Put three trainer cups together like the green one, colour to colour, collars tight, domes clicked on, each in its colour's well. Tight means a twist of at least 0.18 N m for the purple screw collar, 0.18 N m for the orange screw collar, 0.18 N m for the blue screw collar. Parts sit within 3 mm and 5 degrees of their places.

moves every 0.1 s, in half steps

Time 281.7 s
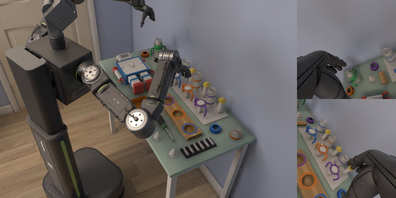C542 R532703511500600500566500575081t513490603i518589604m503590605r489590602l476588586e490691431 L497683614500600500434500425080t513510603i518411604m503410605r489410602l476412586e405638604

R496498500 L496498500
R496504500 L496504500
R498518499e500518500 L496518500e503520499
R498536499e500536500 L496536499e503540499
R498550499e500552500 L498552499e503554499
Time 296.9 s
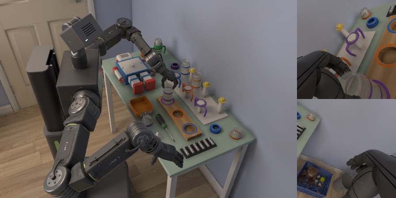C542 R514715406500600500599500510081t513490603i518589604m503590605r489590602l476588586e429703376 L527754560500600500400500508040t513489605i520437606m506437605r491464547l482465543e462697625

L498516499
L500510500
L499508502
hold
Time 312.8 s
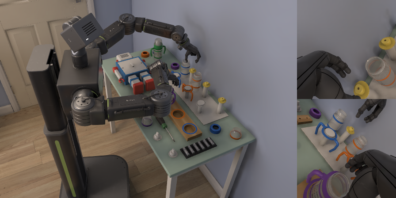C542 R526750560500600500578500563073t513497604i518582605m503582606r489582602l477582589e509699469 L564742607499600499400499500043t513489605i520433606m506433605r492466555l482467550e467690621

R517408425500526500500t500496500i500504500m500504500r500504500l500503499e505410450 L523546522501546498500
R522426401500530500500l500502499e500400429 L516540515501538498500
R525446381500532500500l500502499e496414412 L508528507501526496500
R527464371500532500500e490424406
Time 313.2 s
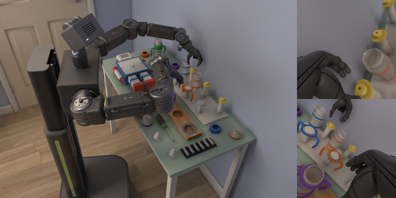C542 R530738546500600500587500550081t513493604i518586605m503586606r489586602l477585588e510685458 L567749610500600500403500523043t513489605i520433606m506433605r492466555l482467550e471696618

R530478365500532500500e485440402
R530488364499532502500e481456400
R533494362499532502500e479472401 L499498497500500500500
R533498362497532501500e473468405
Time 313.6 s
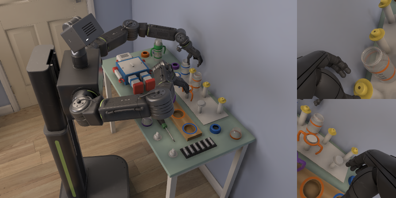C542 R535735525500600501594499534081t513493604i518586605m503586606r489586602l477585587e507676441 L567750610500600500403500525043t513489605i520433606m506433605r492466555l482467550e471697618

R531500362497532501500e468474406
R530502365497532501500e468486408
R526506379500528500500e471500422
R522510401500524500500
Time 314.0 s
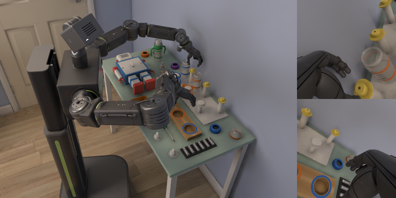C542 R540735503500600500599500517081t513493604i518586605m503586606r489586602l477585587e502673426 L567750610500600500403500525043t513489605i520433606m506433605r492466555l482467550e471697618

R513510434500516500500
R505506465
hold
hold
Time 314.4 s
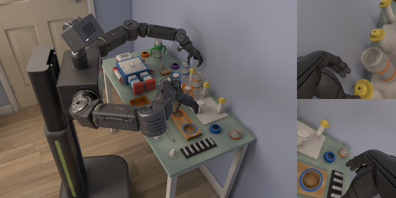C542 R542736495500600501600500510081t513493604i518586605m503586606r489586602l477585587e500674421 L568750610500600500403500525043t513489605i520433606m506433605r492466555l482467550e471697618

hold
hold
hold
L497496497
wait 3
L499512497
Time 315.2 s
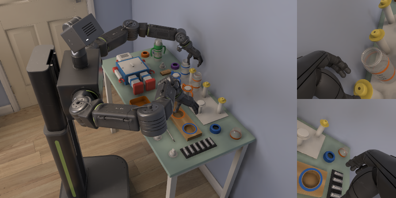C542 R542736495500600500600500510081t513493604i518586605m503586606r489586602l477585587e500674421 L567750610500600500403500525043t513489605i520433606m506433605r492466555l482467550e471697618

L500524496t500497500i500503500m500503500
L500532496t500495500i500505500m500505500
L499530497t500495500i500505500
L499528497t500495500i500506500m500505500
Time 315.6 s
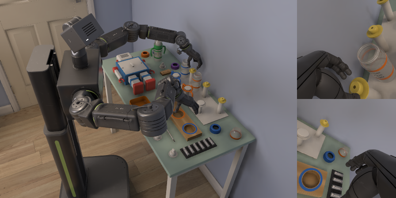C542 R542737495500600500600500510081t513493604i518586605m503586606r489586602l477585587e500674421 L568755610500600500403500525034t513484605i520438606m506437605r492466555l482467550e472699618

L498524499t500495500i500506500m500505500
L496520499t500495500i500506500m500505500
L498514499t500495500i500506500m500505500
Lt500495500i500506500m500505500
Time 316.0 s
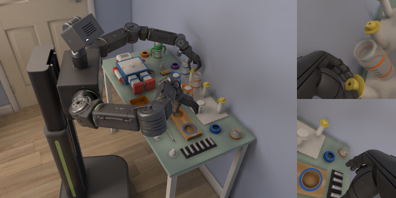C542 R542736495500600500600500510081t513493604i518586605m503586606r489586602l477585587e500674421 L568758610500600500403500525022t513479605i520445606m506443605r492466555l482467550e472701617

Lt500495500i500506500m500505500
Lt500500499i500502499m500505500
Li500501499m500503500
Lt500492498i499505499m500501499l500500499
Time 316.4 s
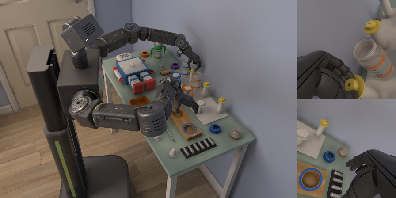C542 R542736495500600500600500510081t513493604i518586605m503586606r489586602l477585587e500674421 L568759610500600500403500525020t513480604i520447605m506447606r492466555l482467550e472701617

Lt501486498i499506499m500502499r500500498l500500498
Lt501487498l501500498
L497494497t502487497i499507498m499504498r500500497l501500498
L497466497m499505498l501500498e502480501
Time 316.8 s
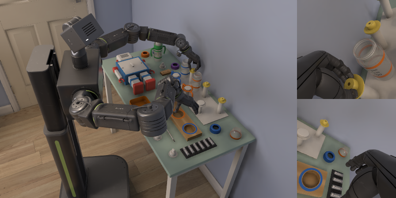C542 R542737495500600500600500510081t513493604i518586605m503586606r489586602l477585587e500674421 L568758610500600500403500525017t512477605i520447606m505447605r492466553l482467548e472701617

L498432499i499508498r500500498e499464502
L498402499r500500498l500500498
L497388497
L494384493t502487496i498509497m500505498r500500498l500500498
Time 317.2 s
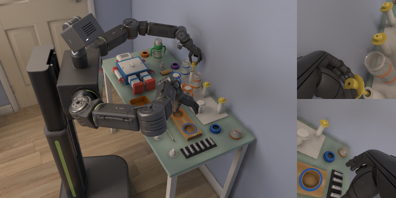C542 R542736495500600500600500510081t513493604i518586605m503586606r489586602l477585587e500674421 L568743610500600500403500525017t513477605i521447606m505447605r492467551l482467546e471695618

L488386487r500500498
L471396465r500499498l500499498
L448408441e464454520
L428428416
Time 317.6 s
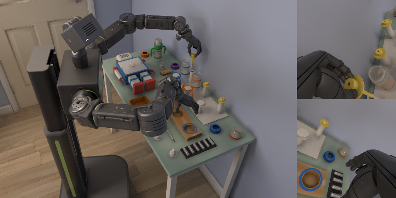C542 R542737495500600500600500510081t513493604i518586605m503586606r489586602l477585587e500674421 L563727604501600500403501525017t512477605i520448606m505447605r492466548l482466544e468688620

L414446402
L405464392499500502500r500499499l500499499
L403476386
L404484385
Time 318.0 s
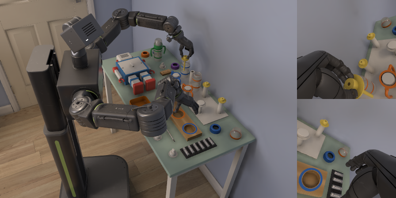C542 R542736495500600500600500510081t513493604i518586605m503586606r489586602l477585587e500675421 L548721587501600500403500525017t513477605i520448606m505447605r492465548l482465543e459683625

L404488385e477484508
L401496386r499499499e483484506
L403506386
L414526402
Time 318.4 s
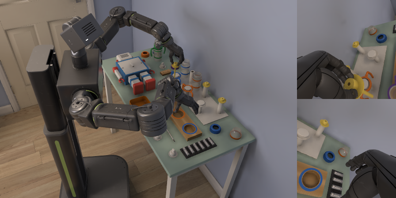C542 R542736495500600500600500510081t513493604i518586605m503586606r489586602l477585587e500674421 L533721568501600501403500525017t513477605i520448606m505447605r491464547l482465543e455681626

L431548419
L454576447
L475596471
L490604487e513532501
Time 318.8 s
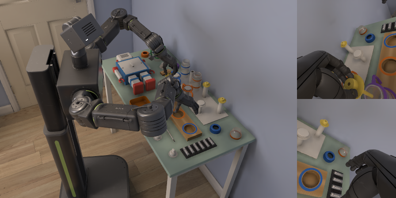C542 R542737495500600500600500510081t513493604i518586605m503586606r489586602l477585587e500674421 L527733560500600500403500525017t513477605i520448606m505447605r491464547l482465543e457684626

L495598496
L494568498
L494536498
hold
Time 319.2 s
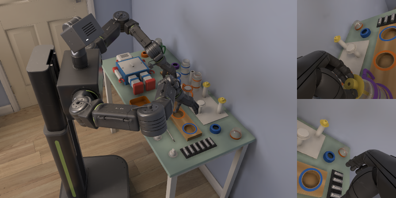C542 R542736495500600500600500510081t513493604i518586605m503586606r489586602l477585587e500674421 L526744560500600500403500525017t512477605i520448606m505447605r491464547l482465543e458688626

hold
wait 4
L500500500
hold
hold
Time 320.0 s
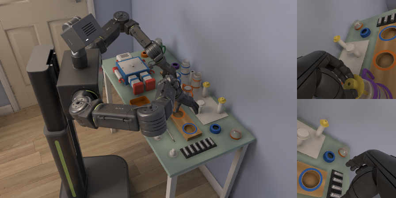C542 R542736495500600500600500510081t513493604i518586605m503586606r489586602l477585587e500674421 L526744560500600500403500525017t512477605i520448606m505447605r491464547l482465543e458688626

hold
L500508500
L500518500
L500526500
L500526500
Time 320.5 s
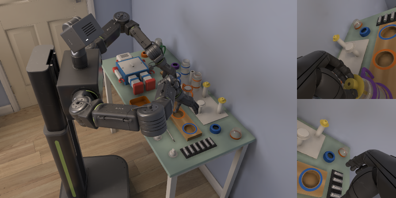C542 R542736495500600500600500510081t513493604i518586605m503586606r489586602l477585587e500674421 L526747560500600500403500525017t512477605i520448606m505447605r491464547l482465543e459689626

L500522500
L498518499
L498514499
L498510499
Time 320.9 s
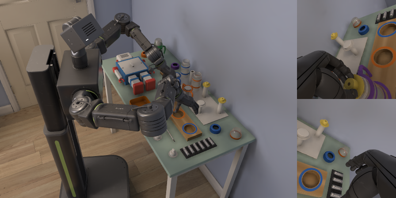C542 R542736495500600500600500510081t513493604i518586605m503586606r489586602l477585587e500674421 L527750560500600500403500525017t512477605i520448606m505447605r491464547l482465543e459691626

hold
hold
hold
hold
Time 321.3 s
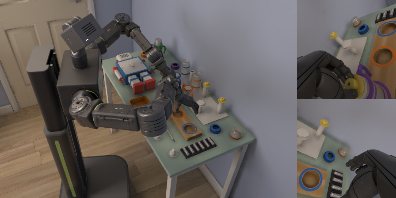C542 R542736495500600500600500510081t513493604i518586605m503586606r489586602l477585587e500674421 L527751560500600500403500525017t512477605i520448606m505447605r491464547l482465543e459691626

L498500499t501493499i499505499m500503499
L498502499t500499500i500501500m500501500
Lt500501500i500499500m500499500
L498500499t500501500i500498500m500498500
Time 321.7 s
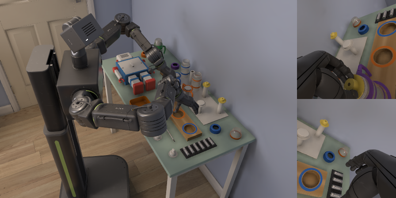C542 R542736495500600500600500510081t513493604i518586605m503586606r489586602l477585587e500674421 L527751560500600500403500525020t512479605i520447606m505446605r491464547l482465543e459691626

L498498499t500502500i500497500m500497500
L498492499t500502500i500497500m500497500
L497466501t500507499i500488499m500492500r500501503l500502502
L496440509500498500500t500505500i500490499l500501502
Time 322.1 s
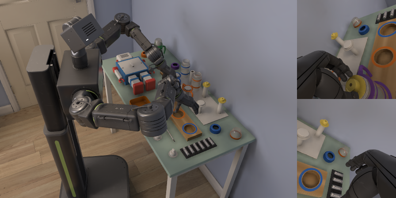C542 R542737495500600500600500510081t513493604i518586605m503586606r489586602l477585587e500675421 L527749561500600500403500525031t512483605i520439606m505440605r491465548l481466544e459691626

L496434537500494500500i500494500r500501506l501502505
L495448567500492500500l500500503e448490523
L494476601500488500500t501505500i500496500m500494500l500500502e431502529
L493500622500488500500t501507500i500494500m500492500r500500502l500500501
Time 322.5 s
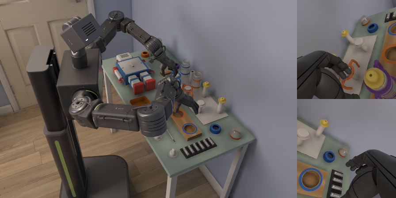C542 R542736495500600500600500510081t513493604i518586605m503586606r489586602l477585587e500674421 L526741572500600500402500520041t512487605i520434606m505434605r491465553l481467547e451689629

L493522633500486500500l501500501
L491532636500486500500l501500501
L491540636502486501500r500500501l500500501
L491542636503486499500l500500501
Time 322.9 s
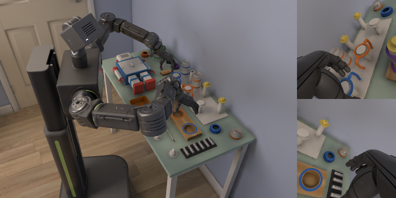C542 R542736495500600500600500510081t513493604i518586605m503586606r489586602l477585587e500674421 L525747594500600499401500513050t513492605i520430606m505429605r491466554l482467549e438693633

L491544636503486499500l500500501
L491544636503486499500r500501501
L493544637502486501500
L493546637502484501500
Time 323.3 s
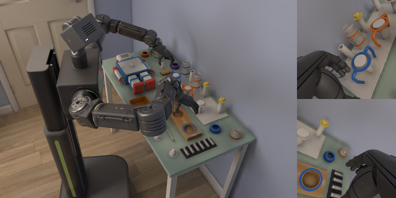C542 R542736495500600500600500510081t513493604i518586605m503586606r489586602l477585587e500674421 L524754617500600500400500505050t513492605i520430606m505429605r491466556l482467549e429697635

L494544635500484500500
L492544634501486498500
L492546634503486499500
L492548630503486499500
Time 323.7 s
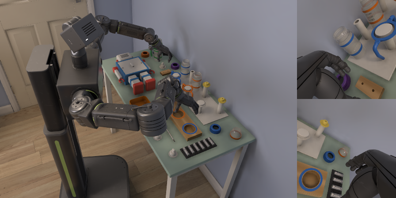C542 R542736495500600500600500510081t513493604i518586605m503586606r489586602l477585587e500674421 L523762639500600499400500497050t513492605i520430606m505429605r491466556l482467550e428698635

L493552616503486499500
Re500500500 L495552595503488499500e536502497
L495538561
L498520532
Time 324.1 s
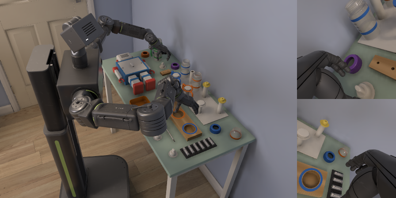C542 R542737496500600500600500510081t513493604i518586605m503586606r489586602l477585587e500674421 L523770654500600500400500491050t513492605i520430606m505429605r491466556l482467550e432699634

L498506510
hold
L499498497500498500500
hold
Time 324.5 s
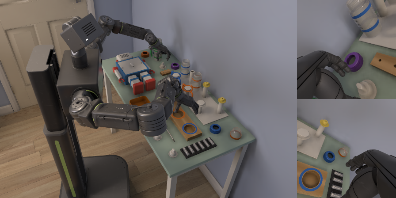C542 R542736495500600500600500510081t513493604i518586605m503586606r489586602l477585587e500674421 L523771655500600500400500490050t513492605i520430606m505429605r491466556l482467550e433699634

hold
hold
L502512494
L504528491t500498500i500502500m500503500
L503546493t500496500i500504500m500505500
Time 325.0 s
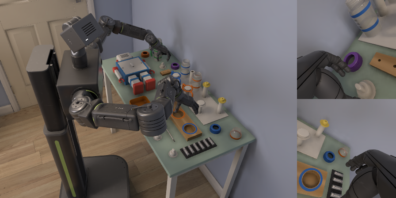C542 R542736495500600500600500510081t513493604i518586605m503586606r489586602l477585587e500674421 L523773654500600500400500490049t513492605i520430606m505430605r491466556l482467550e434699634

L502554494m500505500
L499550497t500496500i500505500m500505500
L499538497t500496500i500506500m500505500
L499524497t500496500i500506500m500505500
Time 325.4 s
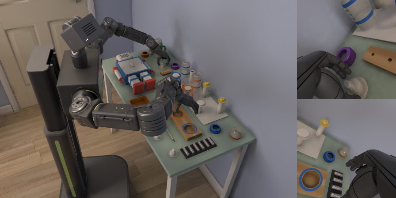C542 R542737495500600500600500510081t513493604i518586605m503586606r489586602l477585587e500674421 L523781654500600500400500490038t513487605i520436606m505436605r491466556l482467550e438701633

L499514497t500496500i500507500m500505500
L499506497t499495500i500507500m500505500
Lt499495500i500507500m500505500
Lt500495500i500507500m500505500
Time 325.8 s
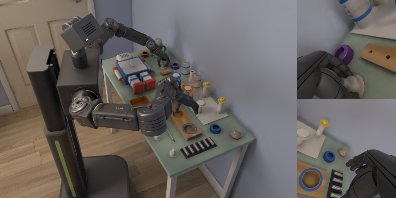C542 R542736495500600500600500510081t513493604i518586605m503586606r489586602l477585587e500674421 L524783654500600500400500490027t512483605i520443606m505442605r491466556l482467550e439702633

Lt500499499i500502499m500505500
Lt501495499i499504499m500501500
Lt501489498i499505498m500502499r500500499
L499480497t501485497i499507498m500503498r500500497l501500498
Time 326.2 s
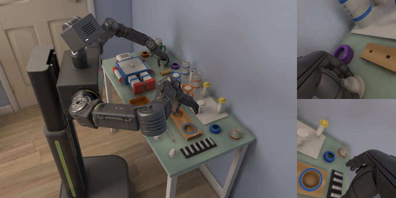C542 R542736495500600500600500510081t513493604i518586605m503586606r489586602l477585587e500674421 L523783654500600500400500490026t512483605i520445606m505444606r491466555l482467550e439702633

L498444495
L499408487i499508498m500504498
L499382476m500505498r500500498l501500498
L499374459t502487497r500500498
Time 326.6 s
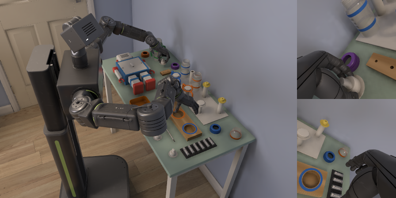C542 R542736495500600500600500510081t513493604i518586605m503586606r489586602l477585587e500674421 L524772652500600500400500490024t512482604i521445606m505444605r491467553l482467547e434699634

L500376440500498500500t502486497i498509498r500500498l500500498
L501388421r500500498l500500498
L501402404r500500498
L501420389500498500500
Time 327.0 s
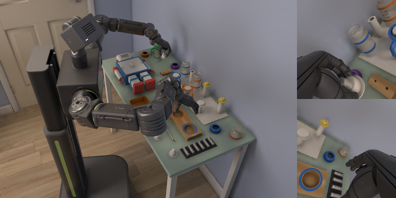C542 R542736495500600500600500510081t513493604i518586605m503586606r489586602l477585587e500674421 L524753641500600500401500489024t512482604i521445606m505444605r492467550l482467545e427697635

L502436376r500499498l500499498
L503454368
L502468363
Re500500500 L502478359e540480496
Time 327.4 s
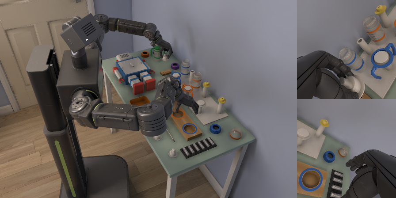C542 R542736495500600500600500510081t513493604i518586605m503586606r489586602l477585587e500674421 L525745621500600500401500488024t512482604i521445606m505444605r492466548l482466543e428696635

L502482359500498500500t503486497r500499499l500499500
L502484359
L501486361
L502488359
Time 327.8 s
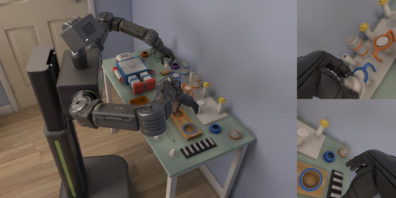C542 R542737495500600500600500510081t513493604i518586605m503586606r489586602l477585587e500674421 L526742598500600501401500487024t513482605i521445606m505444605r492465547l482465543e437692633

L502488359497498501500
L502488359e598464465
L502492359i498509497r500499499
L501502371
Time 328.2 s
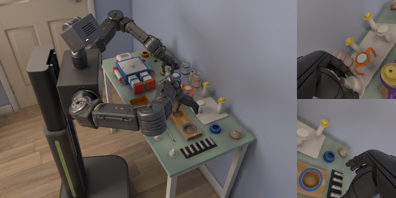C542 R542737495500600500600500510081t513493604i518586605m503586606r489586602l477585587e500674421 L526740575500600500401500486024t513482605i520445606m505444605r492465547l482465543e452687628

L500516392
L500520423
L498516456
hold
